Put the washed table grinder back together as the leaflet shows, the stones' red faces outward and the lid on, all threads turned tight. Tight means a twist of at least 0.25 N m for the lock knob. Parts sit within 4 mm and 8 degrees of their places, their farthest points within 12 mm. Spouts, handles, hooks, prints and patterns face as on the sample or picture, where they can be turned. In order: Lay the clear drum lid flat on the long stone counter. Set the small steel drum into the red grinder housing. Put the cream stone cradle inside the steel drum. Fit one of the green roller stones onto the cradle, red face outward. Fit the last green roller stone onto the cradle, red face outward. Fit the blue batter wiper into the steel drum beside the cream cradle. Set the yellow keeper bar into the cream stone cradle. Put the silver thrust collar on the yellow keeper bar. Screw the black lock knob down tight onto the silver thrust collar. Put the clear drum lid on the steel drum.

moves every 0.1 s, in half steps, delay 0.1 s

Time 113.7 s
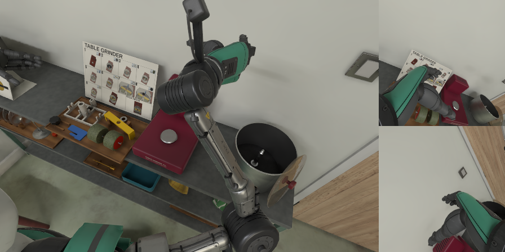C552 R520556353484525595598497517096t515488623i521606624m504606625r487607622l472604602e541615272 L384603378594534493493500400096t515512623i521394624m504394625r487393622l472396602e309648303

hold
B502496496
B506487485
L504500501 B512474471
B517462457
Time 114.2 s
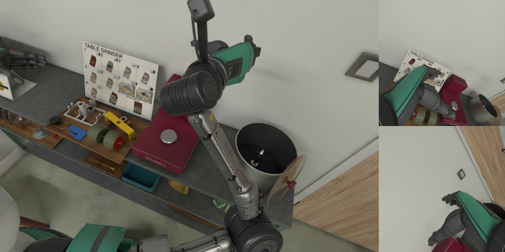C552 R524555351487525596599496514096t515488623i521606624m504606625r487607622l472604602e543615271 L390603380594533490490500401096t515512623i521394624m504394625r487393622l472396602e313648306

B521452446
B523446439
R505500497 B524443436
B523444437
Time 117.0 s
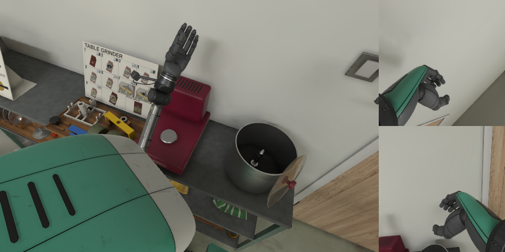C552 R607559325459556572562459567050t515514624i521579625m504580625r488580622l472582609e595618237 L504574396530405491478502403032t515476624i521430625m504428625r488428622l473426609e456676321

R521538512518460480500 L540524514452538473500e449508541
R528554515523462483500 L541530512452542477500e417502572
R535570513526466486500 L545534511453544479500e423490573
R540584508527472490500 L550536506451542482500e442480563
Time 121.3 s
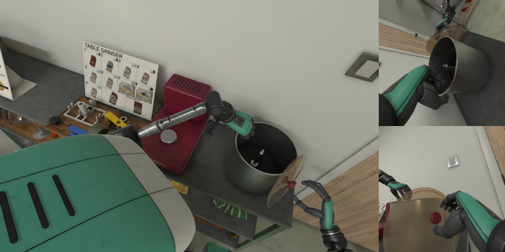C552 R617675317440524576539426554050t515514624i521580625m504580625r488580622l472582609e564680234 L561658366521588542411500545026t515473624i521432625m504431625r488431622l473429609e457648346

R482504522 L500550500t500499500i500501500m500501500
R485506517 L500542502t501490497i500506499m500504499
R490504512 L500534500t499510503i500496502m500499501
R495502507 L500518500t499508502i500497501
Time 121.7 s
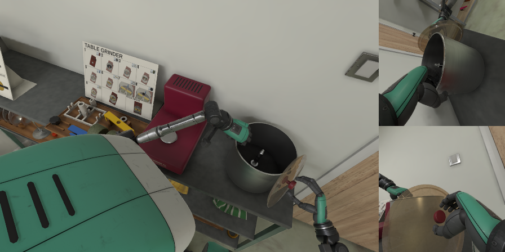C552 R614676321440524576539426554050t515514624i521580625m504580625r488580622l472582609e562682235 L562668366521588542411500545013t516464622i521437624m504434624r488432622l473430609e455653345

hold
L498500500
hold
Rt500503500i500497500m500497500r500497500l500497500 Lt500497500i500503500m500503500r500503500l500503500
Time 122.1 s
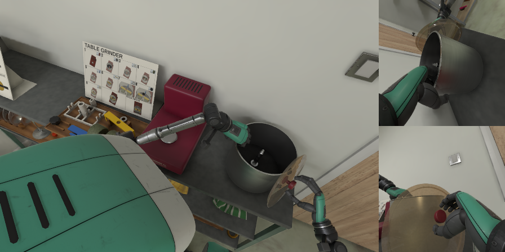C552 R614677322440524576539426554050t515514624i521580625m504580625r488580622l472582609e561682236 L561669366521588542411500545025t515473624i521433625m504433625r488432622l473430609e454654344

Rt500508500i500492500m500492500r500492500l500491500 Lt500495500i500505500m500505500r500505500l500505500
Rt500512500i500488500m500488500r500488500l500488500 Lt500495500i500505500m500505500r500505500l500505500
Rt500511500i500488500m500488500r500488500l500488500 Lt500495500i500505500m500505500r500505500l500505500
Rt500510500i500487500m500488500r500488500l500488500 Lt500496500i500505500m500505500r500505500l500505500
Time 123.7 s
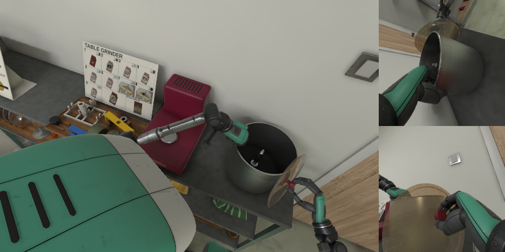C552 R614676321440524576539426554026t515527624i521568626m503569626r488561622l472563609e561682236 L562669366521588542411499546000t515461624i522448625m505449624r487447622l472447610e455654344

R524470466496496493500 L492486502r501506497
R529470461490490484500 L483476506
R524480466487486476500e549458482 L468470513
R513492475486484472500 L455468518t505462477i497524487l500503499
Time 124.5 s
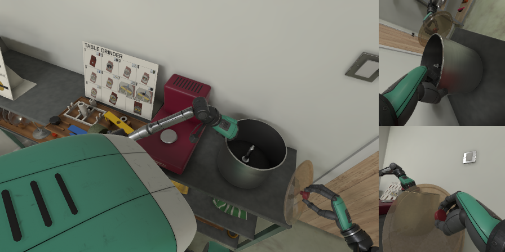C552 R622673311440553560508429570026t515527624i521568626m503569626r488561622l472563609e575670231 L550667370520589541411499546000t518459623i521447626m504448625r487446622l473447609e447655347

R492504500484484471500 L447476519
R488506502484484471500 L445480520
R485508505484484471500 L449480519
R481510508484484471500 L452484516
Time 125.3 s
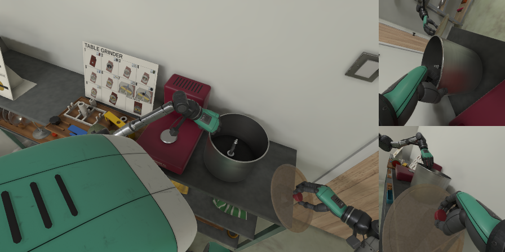C552 R617680312460587530463455582026t515527624i521568626m503569626r488561622l472563609e582662232 L535667376521588542411500546000t519457623i521445626m504447626r487446622l473449609e432659349

R475520517484484471500
R475522515486484470500
R474524514486484470500
R474526514484484471500
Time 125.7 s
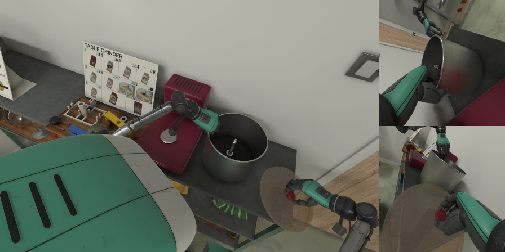C552 R613686315477596515446475580026t515528624i521568626m503569626r488561622l472563609e583660232 L534666376521588542411500546000t519458623i521446626m506447626r488446622l473449609e431659349

R475526515484486473500
R477524515486486474500
R482518510490490480500
R489510504493494487500t504538482m501484493
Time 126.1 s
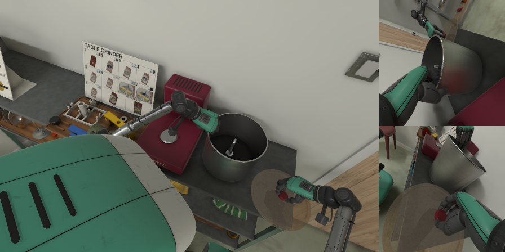C552 R609692318496600503434495575026t515528624i522568626m503569626r488561622l472563609e584660233 L534666376521588542411500546000t519458623i521446626m506447626r488446622l473449609e431659349

R494504501497496495500
hold
hold
R498496500
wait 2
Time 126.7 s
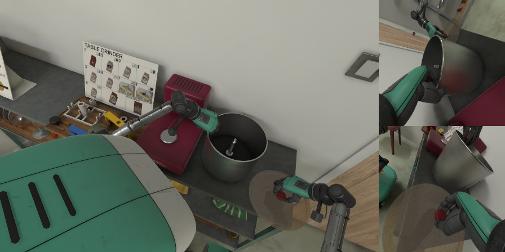C552 R608693318500600500433500574025t515528624i522568626m503569626r488561622l472563609e584659234 L533666376521588542411500546000t519458623i521446626m506448626r488446622l473449609e431659349

hold
R498496500
hold
R498498500
hold
Lt502464478r501505498
R495504507 L498498502
R492518518502500498500
R490524520504500497500
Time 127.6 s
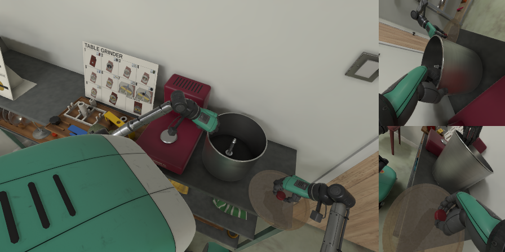C552 R608694319500600500433500574025t515528624i522568626m503569626r488561622l472563609e584660234 L533666376521588542411500545000t520458623i521446626m506448626r488446622l473449609e431659349

R494520511
R498514502
R500512500
R500508500
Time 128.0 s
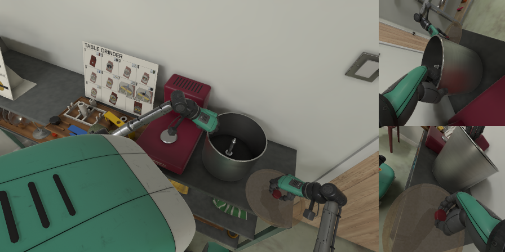C552 R607698321501600502433499574025t515528624i522568626m503569626r488561622l472563609e582662235 L533666377521588542411500545000t520458623i521446626m506448626r488446622l473449609e431659349

hold
R498500500
hold
hold
hold
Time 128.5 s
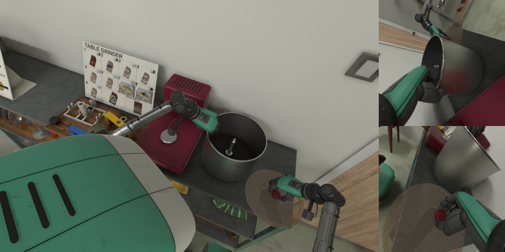C552 R607700322501600502433499574025t515528624i521568626m503569625r488561622l472563609e582662235 L533666377521588542411500545000t520458623i521446626m506448626r488446622l473449609e431659349

hold
R502500498
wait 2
R500500500
hold
Rt502529489i499480493m501487495
Rt501510498i499493499m501496499
Rt500499500i500501500m500501500r500501500l500501500
R500498500t500499500r500502500l500502500
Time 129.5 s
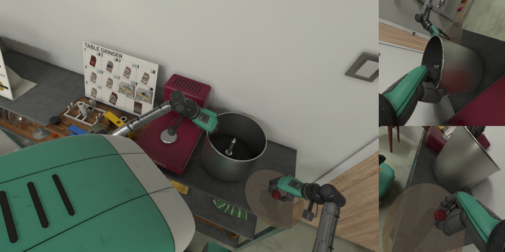C552 R607700321501600502433499574026t515527624i522568626m503569626r488561622l472563609e582662235 L533666377521588542411500545000t520458623i521446626m506448625r488447622l473449609e431659349

Rt500499500i500502500m500502500r500503500l500503500
R500496500t500499500i500502500m500502500r500503500l500503500
R500494500t500494500i500505500m500506500r500507500l500507500
R500482500t500489500i500510500m500510500r500514500l500513500
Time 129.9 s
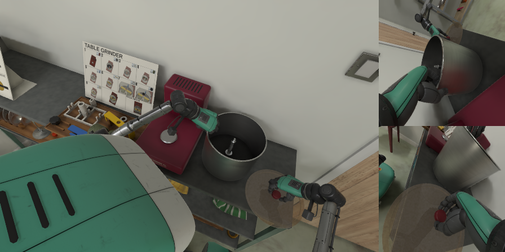C552 R607699322501600502433499574032t515524624i522571626m503571626r488563622l472566609e582662235 L533666377521588542411500545000t520458623i521446626m506448625r488447622l473449609e431659349

R500466500t500492500i500507500m500507500r500514500l500513500
R495438505504498497500m501502500
R490414512507494494500e517474505
R484402522511490492500
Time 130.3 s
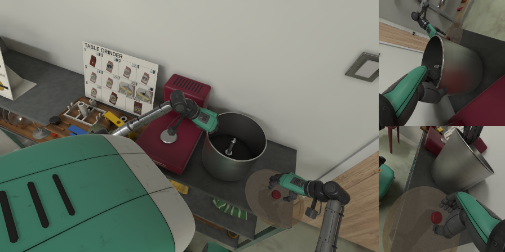C552 R606692322502600503432499573049t515515624i522579626m504579626r487578622l472580609e583660235 L533666377521588542411500545000t520458623i521446626m506448625r488447622l473449609e431659349

R476402532514486489500
R473404538516482487500i499499499
R472404541517480484500
R470406543519480484500
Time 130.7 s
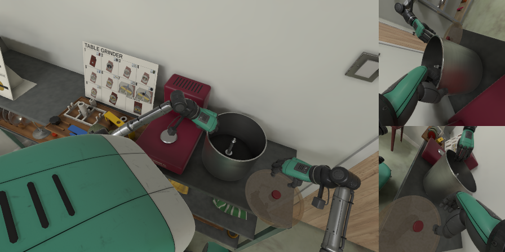C552 R602671329509599513425498566048t515515624i521578626m504578626r487579622l472580609e586655239 L533666377521588542411500545000t520458623i521446626m506448625r488447622l473449609e431659349

R467412546520482486500
R460422555520482486500
R456432564520482486500 Lt503464478
R455454569520482488500
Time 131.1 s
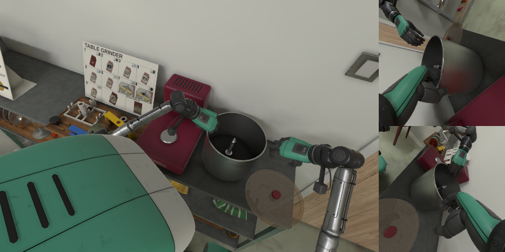C552 R595652339518594528416499555048t515515624i521578625m504578626r487579622l472580609e588651249 L533666377521588542411500545000t520458623i521446626m506448625r488447622l473449609e431659349

R458476564518482490500
R474506542513488493500
R489524517
R498524500
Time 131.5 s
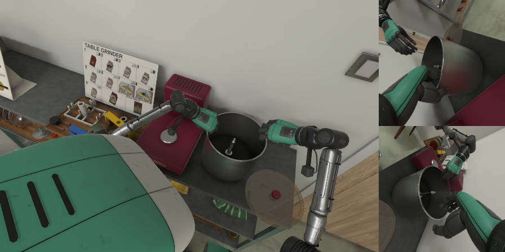C552 R587646353521589541411500545048t515515624i521578625m504578626r487579622l472580609e586650259 L533666377521588542411500545000t520458623i521446626m506448625r488447622l473449609e431659349

hold
hold
hold
R501514504500496500500t500506500i500495500m500493499r500494500l501495500
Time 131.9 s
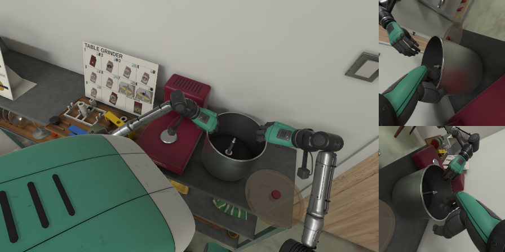C552 R587649353521588542411500545048t515515624i521578625m504578626r487579622l472580609e585652258 L533666377521588542411500545000t520458623i521446626m506448625r488447622l473449609e431659349

R500528508500490500500t500511500i500489500m500489499r500489500l501489500
R500542510500490500500t500510499i500496500m500497499r500494500l500494500
R500550508500492500500t499500500m500499500l500500499
R501554504t500502500i500497500m500497500r500497500l500498500
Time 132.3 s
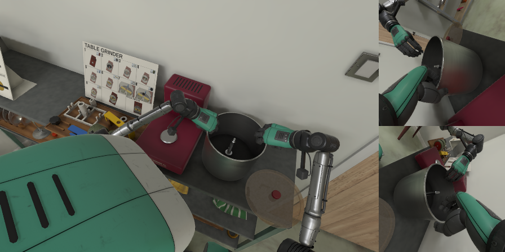C552 R586655354519588543408500540031t515524624i521570625m504570625r487571622l473572609e584654258 L533666377521588542411500545000t520458623i521446626m506448625r488447622l473449609e431659349

R502552500t501510498i500493499m500496500
R502544498t503527492i500485497m500493498
R500534498t500500501i500499500m500499500
R500518500t500505499i500498500m500497500r500497500l500497500
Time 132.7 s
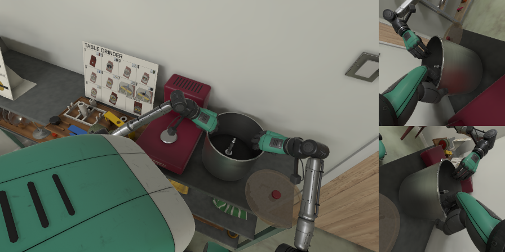C552 R587666355518588543408500538016t516535622i521564624m504567624r488568622l473570609e583658256 L533666377521588542411500545000t520458623i521446626m506448625r488447622l473449609e431659349

Rt498487503i500506502m500502501r500500499l500499500
Rt499492502m500501501r500501500l500501500
Rt499492502l500501500
Rt500502500i500498500m500498500r500497500l500497500
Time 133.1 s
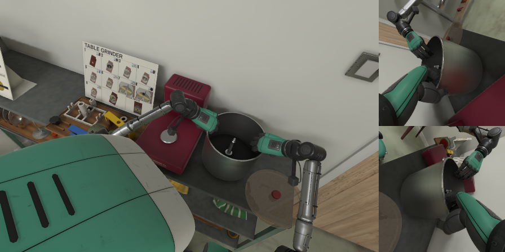C552 R587668355518588543408500538023t515528624i521566625m504567625r487567621l473569609e582659255 L533666377521588542411500545000t520458623i521446626m506448625r488447622l473449609e431659349

Rt500507500i500495500m500495500r500495500l500495500
Rm500495500r500495500l500495500
Rt500505500i500495500m500495500r500495500l500495500
Rt500505500i500495500m500495500r500495500l500494500
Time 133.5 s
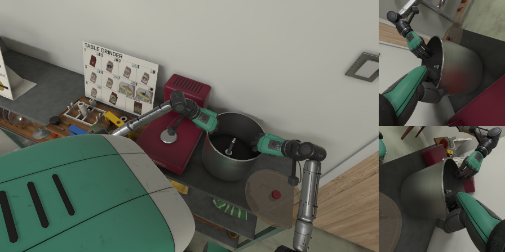C552 R587668355518588543408500538016t515532625i521562625m504563625r487563622l472565609e582659255 L533666377521588542411500545000t520458623i521446626m506448625r488447622l473449609e431659349

Rt500505500i500495500m500495500r500495500l500494500
Rt500505500i500495500m500495500r500495500l500494500
Rt500500499i500495500m500495500r500495500l500494500
Rt500499499i500495500m500495500r500495500l500495500
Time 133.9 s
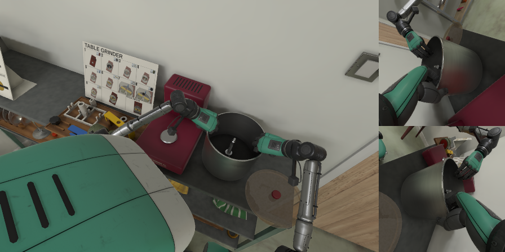C552 R587668355518588543408500538005t515536625i521556626m504556625r487556622l472557609e582659255 L533666377521588542411500545000t520458623i521446626m506448625r488447622l473449609e431659349

Rt500502499m500497500r500495500
Rt501513497i500496498m500499499r500495500l501497500
R504500497t503529489i499488494m500496497 L496498501
R509500496t506541478i499481489m500492494r501493497 L493500504
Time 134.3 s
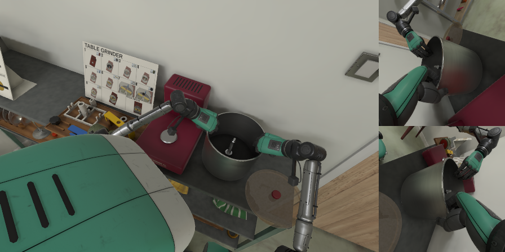C552 R587668355518588543408500538001t515536624i521552625m504553625r487552622l472553610e582659255 L533666377521588542411500545000t520458623i521446626m506448625r488447622l473449609e431659349

R507500496t506540477i499480489m500492495r502491495l501496499 L493504504
R505496497i499478488m501490495r502489495l501495498 L495508503
R505480497r502489495l502494498 L495496503
R504458497r502490495 L493478504
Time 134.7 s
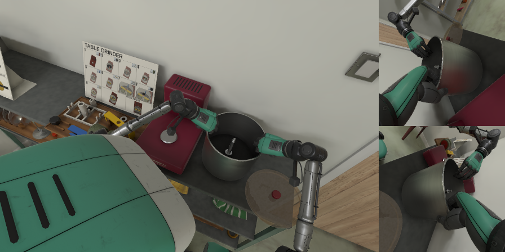C552 R587668355518588544407500537000t515540624i520553625m503552624r487553623l472553610e583658255 L533667377522588542411501546000t520458623i521446626m506448625r488447622l473449609e430659349

R502424498t505538478r502490495l501495498 L490444502
R501394494t505539477i498479489m500491495r501492496l501496499 L487408499
R496382491 L484388493t501464478i498526487m499512493r500506497
R488386490 L478392494
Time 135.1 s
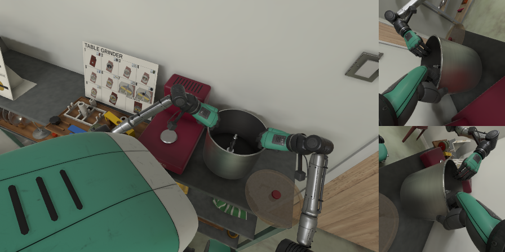C552 R587658355517589542407501537000t516540624i521553625m504552625r487553623l472554610e584654259 L533659378521589541411500546000t520457623i521445626m506447626r488446622l473449609e432655351

R468402494 L457408499
R444422497 L433428502
R420450496502506502500 L411452504502500500500
R407468495 L400472502
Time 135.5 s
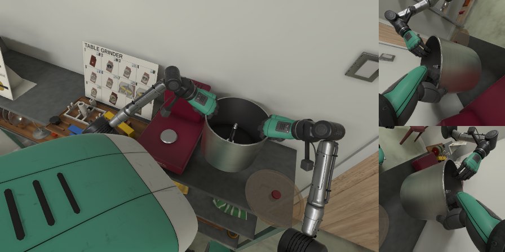C552 R580641355518589542407501537000t516540624i522553625m503552625r486554623l473554611e585648264 L526642377521589541411500546000t519457623i521444626m502447626r487446622l473449609e432648355

R405480495504506501500 L396484501
R407482497 L396486503502500500500
R408482499504506501500 L399488507t502465478i498527486m503513492
R407482503 L398490511
